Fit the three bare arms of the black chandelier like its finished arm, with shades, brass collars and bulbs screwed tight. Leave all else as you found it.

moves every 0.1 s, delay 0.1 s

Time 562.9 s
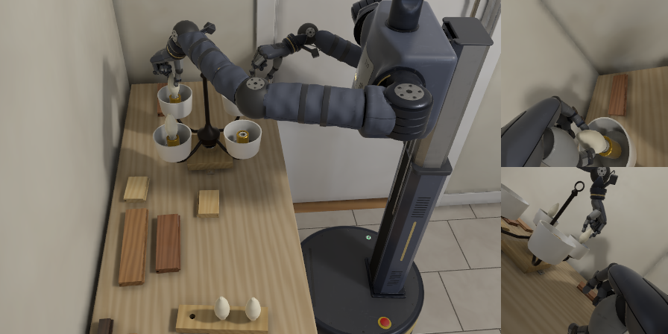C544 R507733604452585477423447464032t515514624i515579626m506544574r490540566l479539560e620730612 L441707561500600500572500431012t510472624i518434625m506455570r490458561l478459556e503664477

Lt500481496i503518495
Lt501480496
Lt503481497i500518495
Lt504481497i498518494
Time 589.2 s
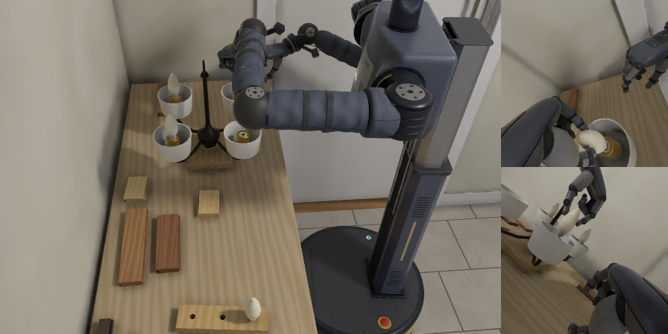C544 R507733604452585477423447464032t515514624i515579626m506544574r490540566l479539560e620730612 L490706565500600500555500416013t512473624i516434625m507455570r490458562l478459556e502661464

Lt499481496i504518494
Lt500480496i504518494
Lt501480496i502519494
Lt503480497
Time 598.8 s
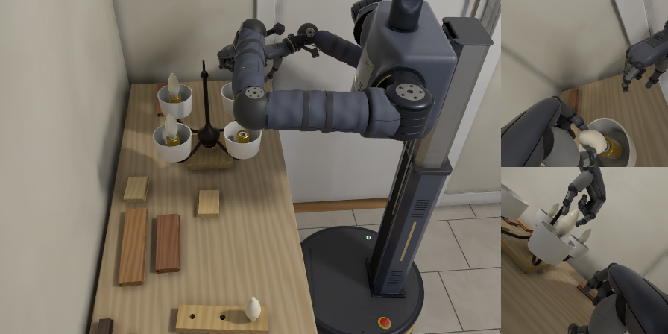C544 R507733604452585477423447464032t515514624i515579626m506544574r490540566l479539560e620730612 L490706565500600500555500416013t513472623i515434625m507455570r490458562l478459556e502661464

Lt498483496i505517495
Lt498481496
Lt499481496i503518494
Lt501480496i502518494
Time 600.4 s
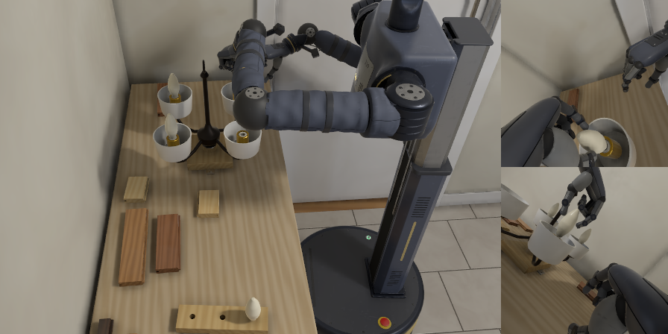C544 R507733604452585477423447464032t515514624i515579626m506544574r490540566l479539560e620730612 L490707565500600500555500417017t514475624i515431625m507455570r490458562l478459556e502661464

Lt499483496i503518496
Lt498484496
Lt498483496i503517495
Lt498483496i503517495
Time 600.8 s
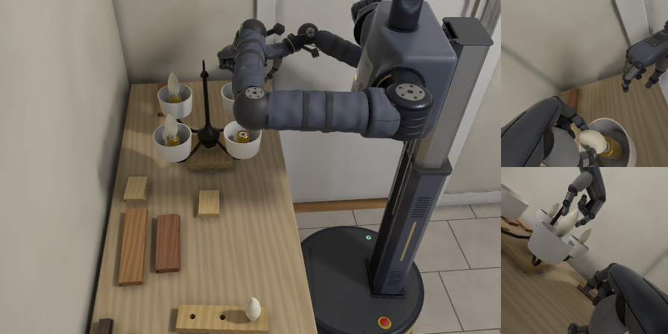C544 R507733604452585477423447464032t515514624i515579626m506544574r490540566l479539560e620730612 L490707565500600500555500417013t512473624i517435625m507455570r490458562l478459556e502661464

L500500499t499481495i504517494
Lt499481496
Lt500480496i502518494
Lt502480497i501518495
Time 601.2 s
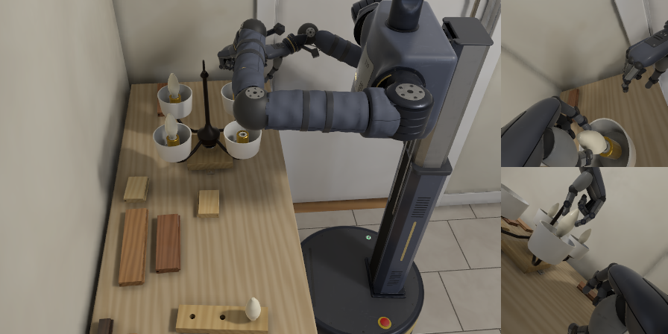C544 R507733604452585477423447464032t515514624i515579626m506544574r490540566l479539560e620730612 L490707565500600500555500416010t506470624i523436625m507455570r490458562l478459556e502661464

Lt504480497i500518495
Lt497498500i504504500
Lt497501500i503501499
Lt496503500i504498499
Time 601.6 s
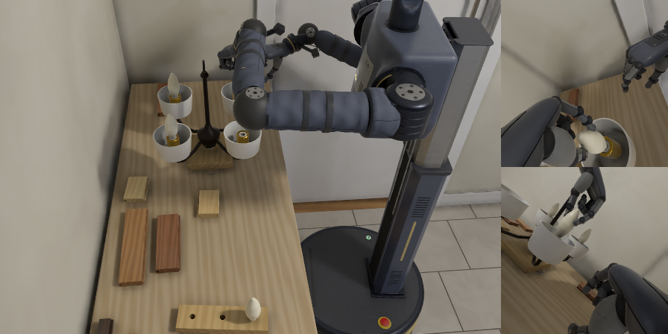C544 R507733604452585477423447464032t515514624i515579626m506544574r490540566l479539560e620730612 L490706565500600500555500416004t500466624i530439626m507455570r490458562l478459556e502661464

Lt498504500i501497499
Lt504507500i495494500
Lt512509500i489492500
Lt516508500i485493500
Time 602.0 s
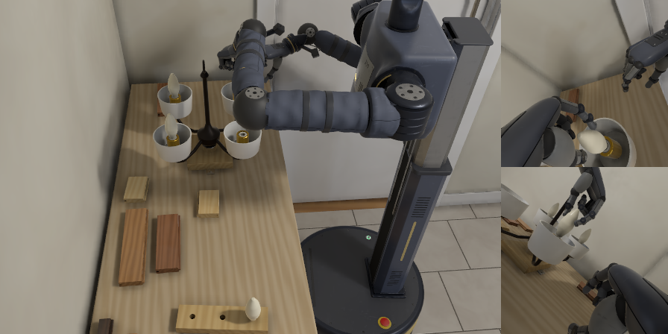C544 R507733604452585477423447464032t515514624i515579626m506544574r490540566l479539560e620730612 L490707565500600500555500417012t500471624i529435625m507455570r490458562l478459556e502661464

Lt513503500i489498500
Lt507494499i494506499
Lt503485497i499515497
Lt502482496i502518496
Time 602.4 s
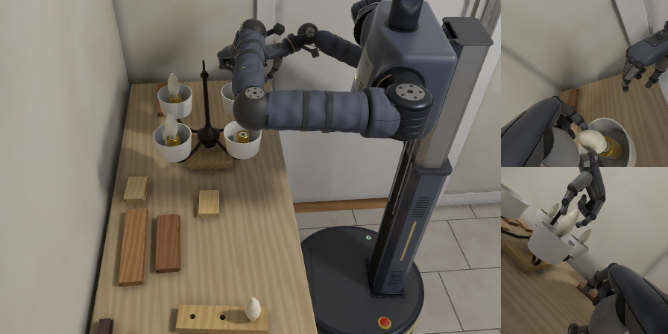C544 R507733604452585477423447464032t515514624i515579626m506544574r490540566l479539560e620730612 L490707565500600500555500417015t515474624i516433625m507455570r490458562l478459556e502661464

Lt498484496
Li503517496
Lt497483496i503517495
Lt498482496i504517495
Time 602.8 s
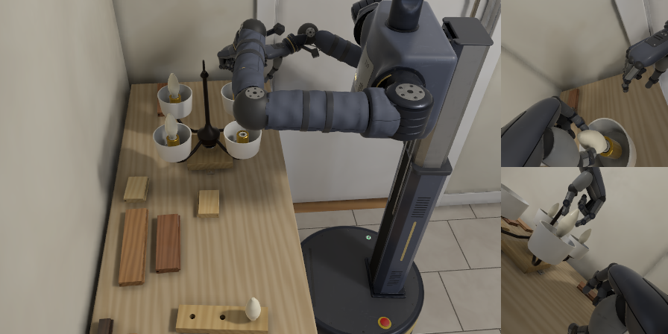C544 R507733604452585477423447464032t515514624i515579626m506544574r490540566l479539560e620730612 L490706565500600500555500416013t512472624i517435625m507455570r490458562l478459556e502661464

Lt498481496i504517495
Lt499480496i503518494
Lt501480496i502519494
Lt503481497
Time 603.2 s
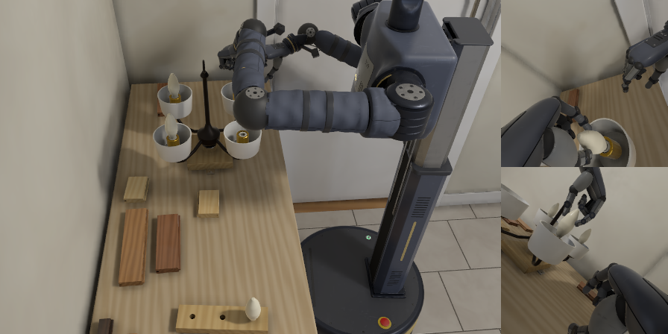C544 R507733604452585477423447464032t515514624i515579626m506544574r490540566l479539560e620730612 L490706565500600500555500416008t504469624i524436625m507455570r490458562l478459556e502661464

Lt505482497i498518495
Lt497500500i502501500
Lt496503500i503498500
Lt497505501i503496500
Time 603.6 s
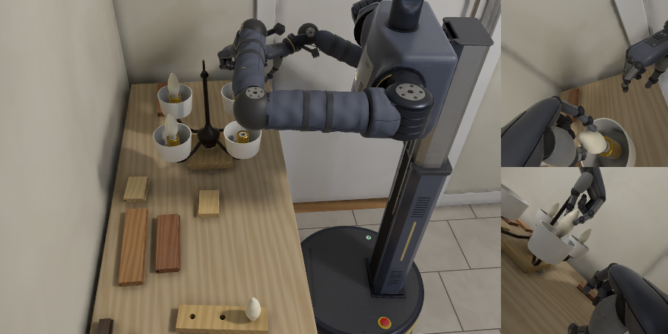C544 R507733604452585477423447464032t515514624i515579626m506544574r490540566l479539560e620730612 L490706565500600500555500416002t499465623i531440625m507455570r490458562l478459556e502661464

Lt502507501i499494500
Lt509509500i491492500
Lt515508500i485493500
Lt515506500i486495500
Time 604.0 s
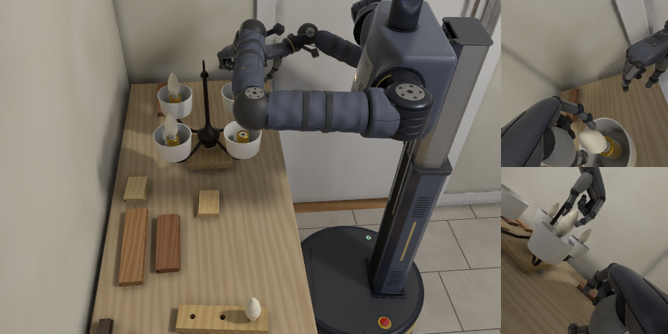C544 R507733604452585477423447464032t515514624i515579626m506544574r490540566l479539560e620730612 L490707565500600500555500417015t503473624i526432625m507455570r490458562l478459556e502661464

Lt509498499i492503499
Lt505489498i498512498
Lt502482496i501518496
Lt498483496i502517496
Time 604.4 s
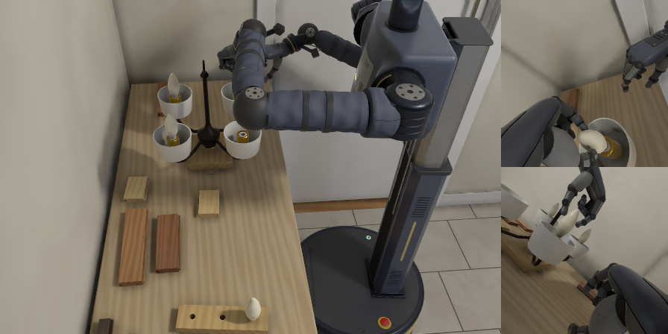C544 R507733604452585477423447464032t515514624i515579626m506544574r490540566l479539560e620730612 L490707565500600500555500417014t515473624i515434625m507455570r490458562l478459556e502661464

hold
Lt498484496i504517495
Lt498483496i505517495
Lt498482496
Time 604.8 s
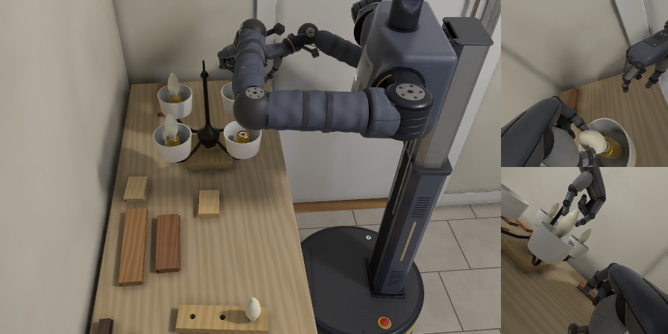C544 R507733604452585477423447464032t515514624i515579626m506544574r490540566l479539560e620730612 L490706565500600500555500416012t511472624i517435625m507455570r490458562l478459556e502661464

Lt499481496i503518494
Lt501480496i502518494
Lt502480497i501518495
Li499518495
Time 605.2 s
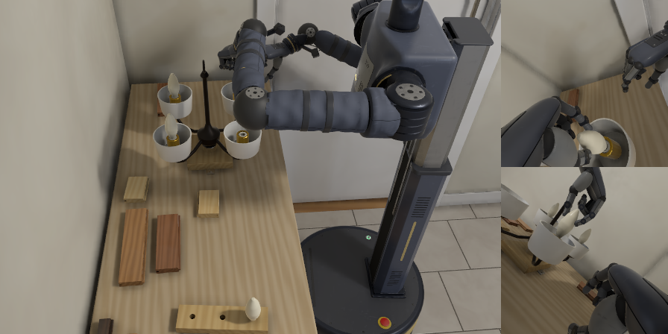C544 R507733604452585477423447464032t515514624i515579626m506544574r490540566l479539560e620730612 L490706565500600500555500416007t504468624i526438625m507455570r490458562l478459556e502661464

Lt497498500i503503500
Lt496502500i503500500
Lt496504500i504498499
Lt499505500i500496499
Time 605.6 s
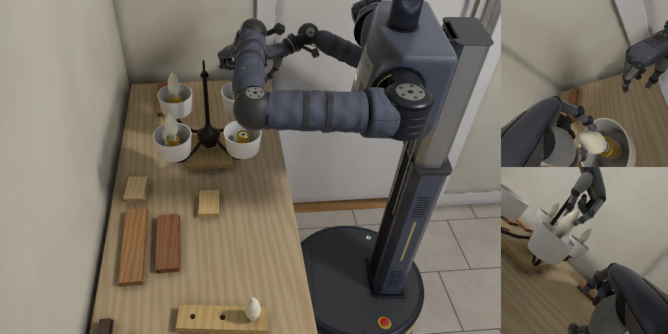C544 R507733604452585477423447464032t515514624i515579626m506544574r490540566l479539560e620730612 L490706565500600500555500416005t498467624i531439626m507455570r490458562l478459556e502661464

L500501500t506508500i495493500
Lt513508500i487491500
Lt516507500i485494500
Lt511501500i489499500
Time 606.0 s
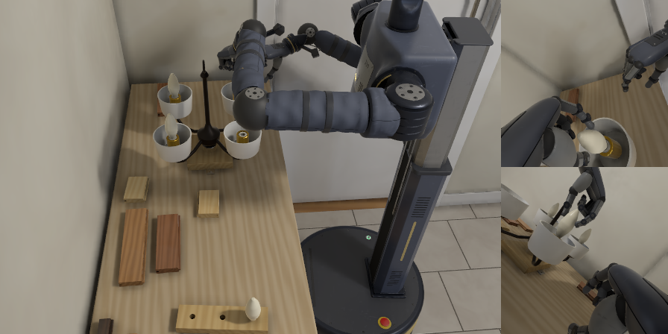C544 R507733604452585477423447464032t515514624i515579626m506544574r490540566l479539560e620730612 L490707565500600500555500417017t507475624i523431625m507455570r490458562l478459556e502662464

Lt506493499i496508499
Lt502484497i500516497
Lt502482496i502518496
Lt498484496
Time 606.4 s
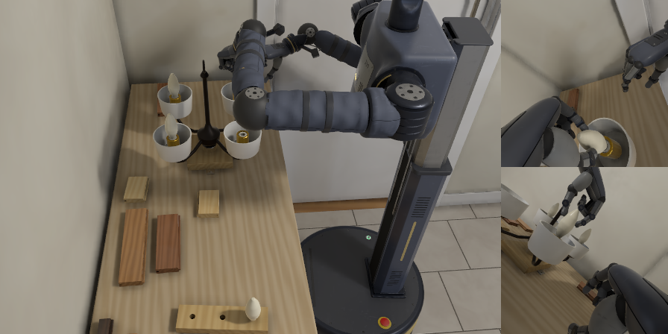C544 R507733604452585477423447464032t515514624i515579626m506544574r490540566l479539560e620730612 L490707565500600500555500416013t514473624i515434625m507455570r490458562l478459556e502662464

Lt498484495i504516495
Lt497483496i504517495
Lt498482495i504517494
Lt499481496i503517495
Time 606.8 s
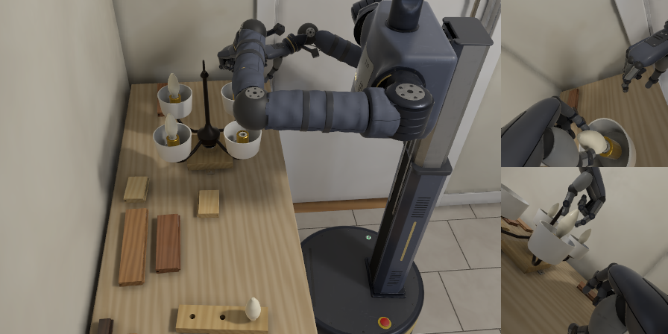C544 R507733604452585477423447464032t515514624i515579626m506544574r490540566l479539560e620730612 L490707565500600500555500416012t510472624i519435625m507455570r490458562l478459556e502662464

Lt500480496i502518494
Lt501480497i501518495
Lt503480497i499518495
hold
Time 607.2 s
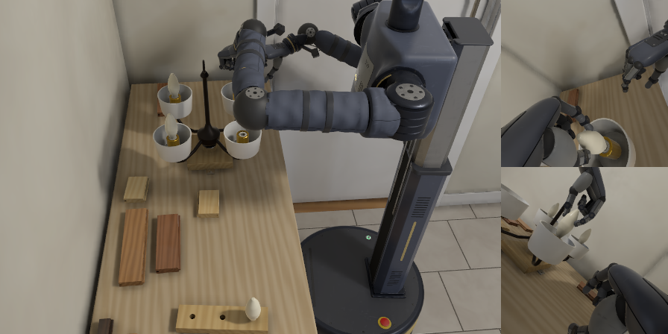C544 R507733604452585477423447464032t515514624i515579626m506544574r490540566l479539560e620730612 L490707565500600500555500416006t502468624i526438625m507455570r490458562l478459556e502662464

Lt497500500i504501500
Lt496503500i505498499
Lt497504500i503497499
Lt502507500i497494500
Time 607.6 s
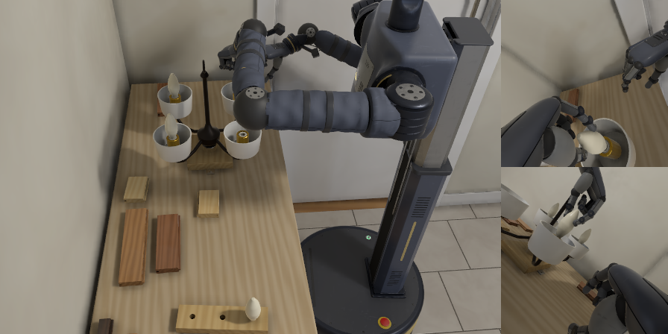C544 R507733604452585477423447464032t515514624i515579626m506544574r490540566l479539560e620730612 L490707565500600500555500417005t498467624i532439625m507455570r490458562l478459556e502662464

Lt510508500i490492500
Lt516508500i486493500
Lt514504500i487497500
Lt508496499i493504499
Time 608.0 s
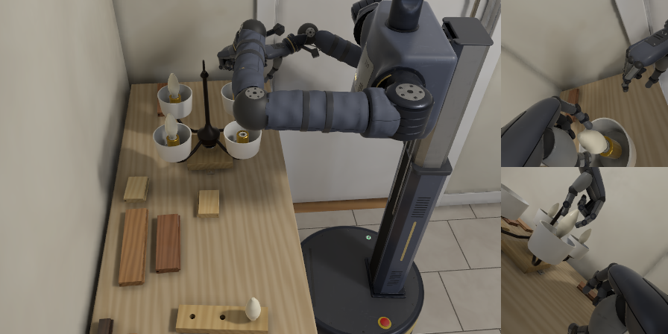C544 R507733604452585477423447464032t515514624i515579626m506544574r490540566l479539560e620730612 L490707565500600500555500417018t510476624i520430625m507455570r490458562l478459556e502662464

Lt504487498i499513498
Lt502482496i501518496
Lt498484496i502517496
Lt498484496
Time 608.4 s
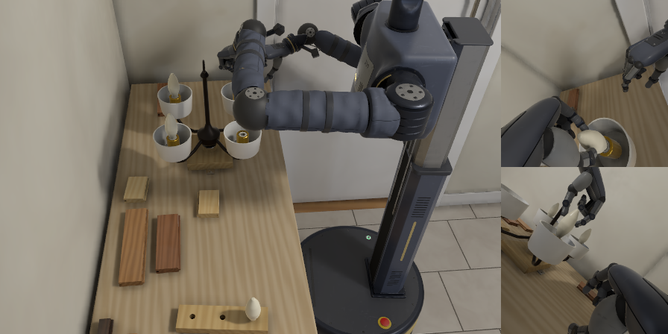C544 R507733604452585477423447464032t515514624i515579626m506544574r490540566l479539560e620730612 L490707565500600500555500416013t514473624i515434625m507455570r490458562l478459556e502662464

Lt498483496i504516495
Lt498482496i505517495
Lt499481496
Lt499481496i503518495
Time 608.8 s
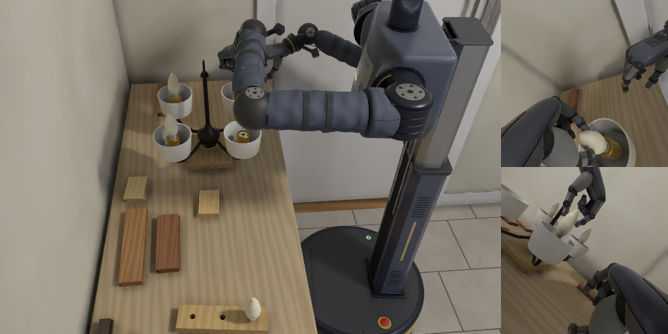C544 R507733604452585477423447464032t515514624i515579626m506544574r490540566l479539560e620730612 L490707565500600500555500416012t509472624i520435625m507455570r490458562l478459556e502662464

Lt501480496i502518494
Lt502480496i501518494
Lt504481497i498518495
Lt497499500i502502500
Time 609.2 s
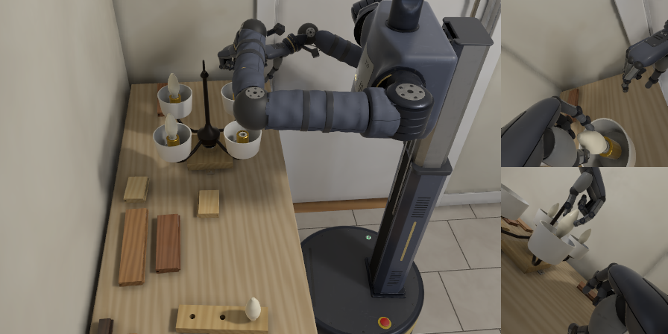C544 R507733604452585477423447464032t515514624i515579626m506544574r490540566l479539560e620730612 L490707565500600500555500416004t501466623i528439625m507455570r490458562l478459556e502662464

Lt496502500i504499500
Lt496503500i504498499
Lt500505500i500495499
Lt508508500i493492500
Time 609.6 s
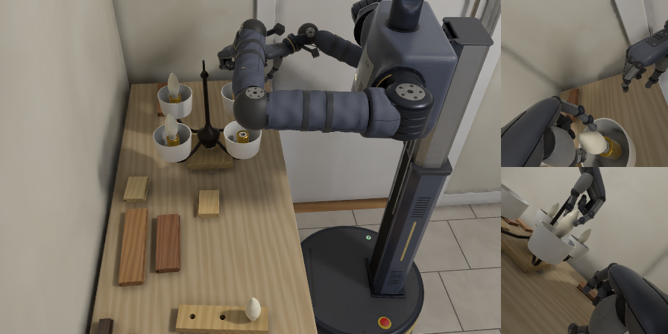C544 R507733604452585477423447464032t515514624i515579626m506544574r490540566l479539560e620730612 L490707565500600500555500417006t497468623i532439625m507455570r490458562l478459556e502662464

Lt515509500i487492500
Lt515507500i485494500
Lt510500500i490501500
Lt505491499i496510499
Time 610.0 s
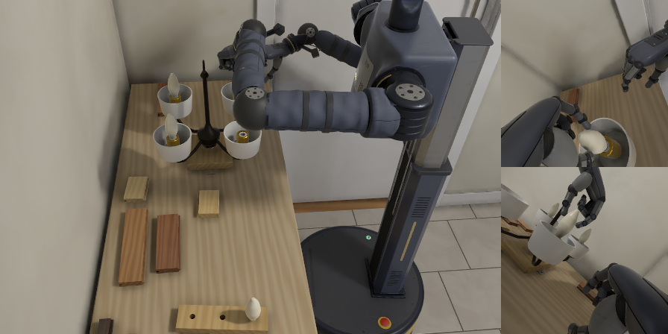C544 R507733604452585477423447464032t515514624i515579626m506544574r490540566l479539560e620730612 L490707565500600500555500417020t512477624i517430625m507455570r490458562l478459556e502662464

Lt503483497i501517497
Lt499483496i503518496
Lt498484496
Li503517495
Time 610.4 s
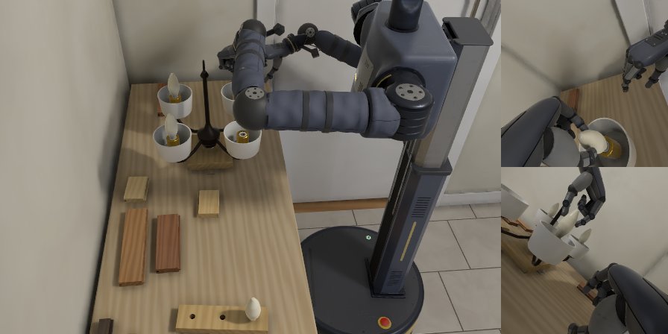C544 R507733604452585477423447464032t515514624i515579626m506544574r490540566l479539560e620730612 L490707565500600500555500416013t514473624i516435625m507455570r490458562l478459556e502662464

Lt498483495i503517494
Lt499482495i504517494
Lt499481496i504517494
Lt501480497i503517495
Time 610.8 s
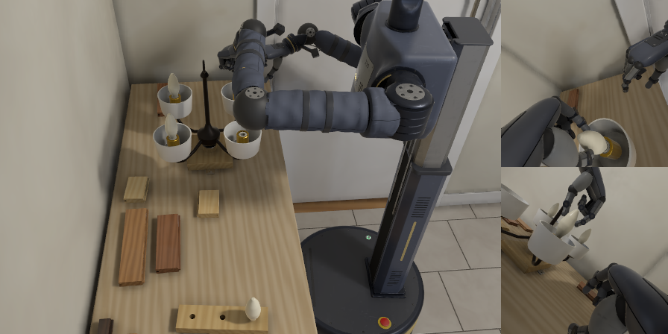C544 R507733604452585477423447464032t515514624i515579626m506544574r490540566l479539560e620730612 L490707565500600500555500416011t507471623i521436625m507455570r490458562l478459556e502662464

L500500499t502480497i501518495
Lt504481497
Lt497498500i503503500
Lt497502501i503500500
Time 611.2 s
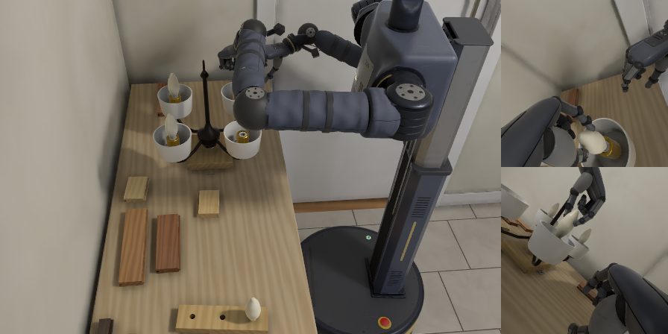C544 R507733604452585477423447464032t515514624i515579626m506544574r490540566l479539560e620730612 L490707565500600500555500416003t500465623i529440625m507455570r490458562l478459556e502662464

Lt496503501i504498500
Lt499504500i502497499
Lt505506500i496493500
Lt512508500i489492500
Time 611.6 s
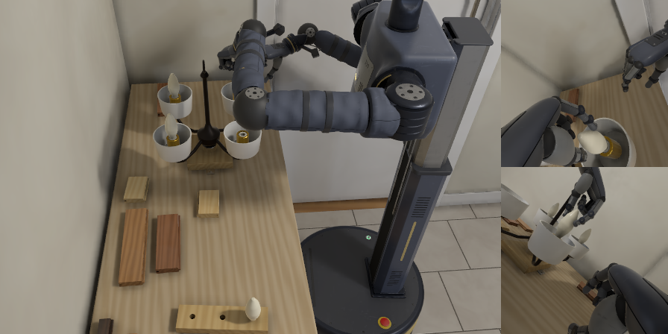C544 R507733604452585477423447464032t515514624i515579626m506544574r490540566l479539560e620730612 L490707565500600500555500417008t497469624i532438625m507455570r490458562l478459556e502662464

Lt515508500i485493500
Lt512503499i488498499
Lt507495498i494506499
Lt503486497i499514497
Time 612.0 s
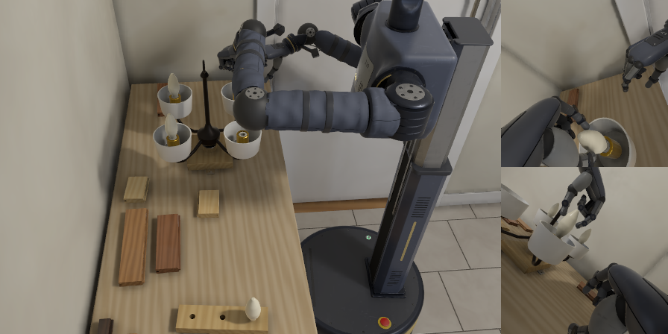C544 R507733604452585477423447464032t515514624i515579626m506544574r490540566l479539560e620730612 L490707565500600500555500417018t514476624i516431625m507455570r490458562l478459556e502662464

Lt502482496i501518496
Lt498484496i502517496
Lt498484496i504516496
Lt497484496i504517495
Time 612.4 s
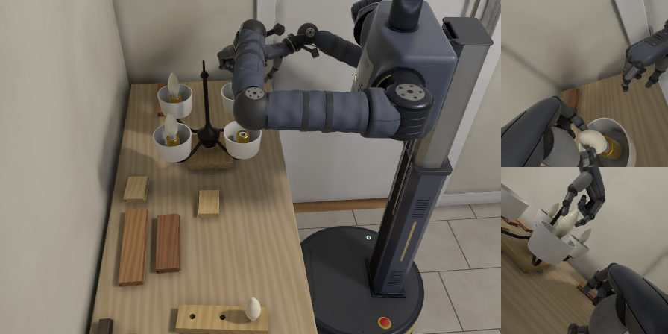C544 R507733604452585477423447464032t515514624i515579626m506544574r490540566l479539560e620730612 L490707565500600500555500416012t513472623i515435625m507455570r490458562l478459556e502662464

Lt498483496i504517495
Lt499482496i504517494
L500501499t500481496i504518494
Lt501480497
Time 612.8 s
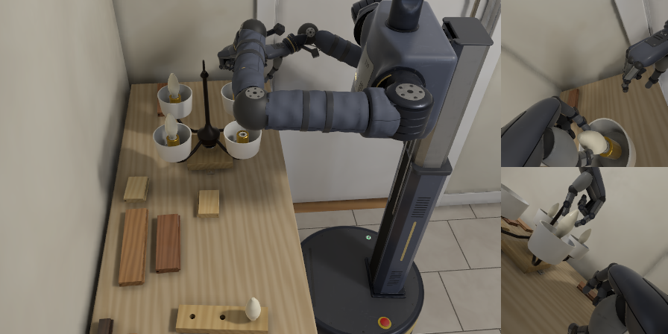C544 R507733604452585477423447464032t515514624i515579626m506544574r490540566l479539560e620730612 L490707565500600500555500416010t506470623i522436625m507455570r490458562l478459556e502662464

Lt503481497i499518495
hold
Lt498500500i503501500
Lt496504501i504498500
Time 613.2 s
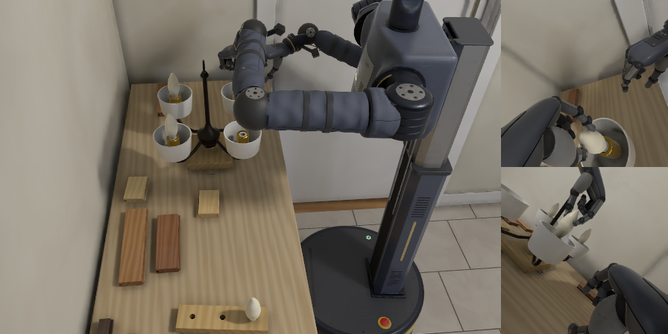C544 R507733604452585477423447464032t515514624i515579626m506544574r490540566l479539560e620730612 L490707565500600500555500416002t500464623i529440625m507455570r490458562l478459556e502662464

Lt497505501i504497500
Lt502507500i499495500
Lt509508500i491492500
Lt515508500i486492500
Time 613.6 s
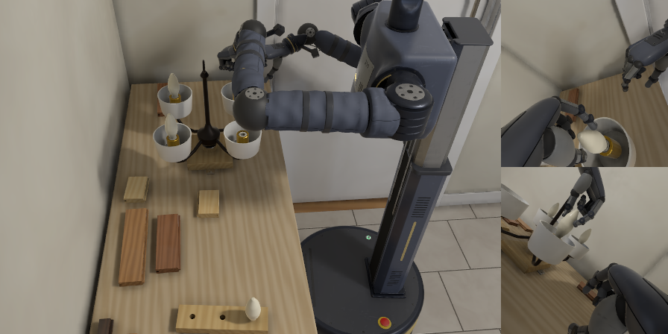C544 R507733604452585477423447464032t515514624i515579626m506544574r490540566l479539560e620730612 L490707565500600500555500417010t499471624i531436625m507455570r490458562l478459556e502662464

Lt514506500i486495500
Lt509498499i491503499
Lt504489498i497512498
Lt502482496i501518496
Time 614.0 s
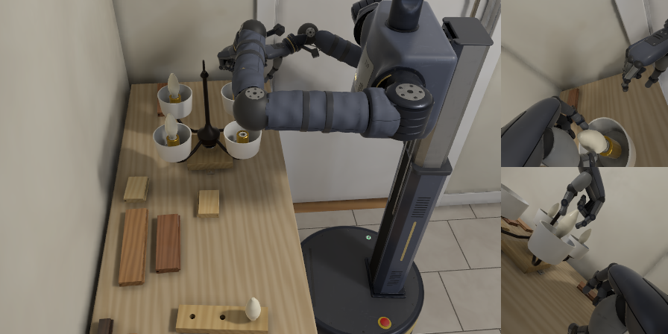C544 R507733604452585477423447464032t515514624i515579626m506544574r490540566l479539560e620730612 L490707565500600500555500417017t514475624i515432625m507455570r490458562l478459556e502662464

Lt498484496i503517496
Lt498484496
Lt498484496i504517495
Lt499483496
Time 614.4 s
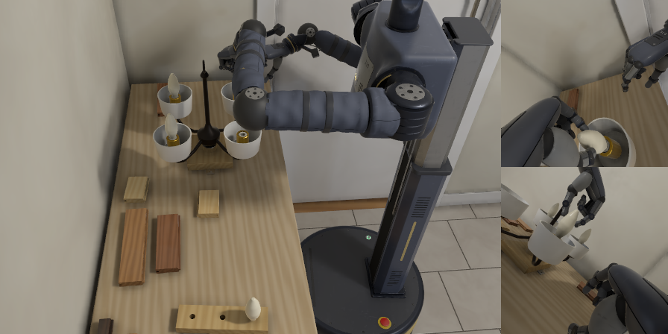C544 R507733604452585477423447464032t515514624i515579626m506544574r490540566l479539560e620730612 L490707565500600500555500416012t512472623i517434625m507455570r490458562l478459556e502662464

Lt499482496i504517494
Lt499481496i503518494
Lt500481496i502518494
Lt502481497i500519495
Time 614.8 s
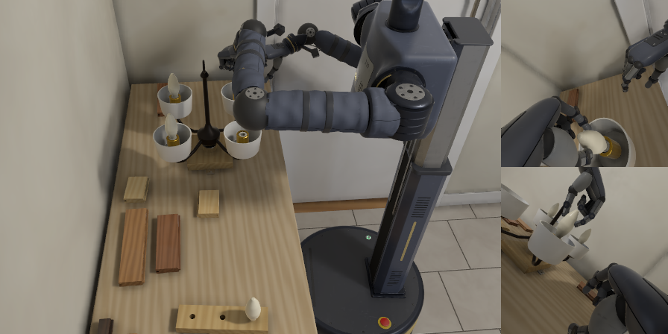C544 R507733604452585477423447464032t515514624i515579626m506544574r490540566l479539560e620730612 L490707565500600500555500416009t505469623i524436625m507455570r490458562l478459556e502662464

Lt504482497
Lt497498501i504503500
Lt496502500i504500499
Lt496503500i504498499
